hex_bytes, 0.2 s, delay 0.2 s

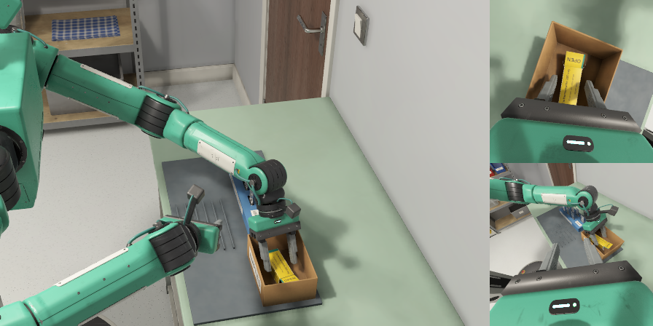R -67 924 990, 23 49 84, 97 -1 -26, 50. L 103 1159 1111, 18 89 -43, -92 0 -38, 56. Base. Camera 1214, 1 61 79, 100 -2 0

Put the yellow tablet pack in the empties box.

8008008008008008008C984F8565B28008008007C9800800800
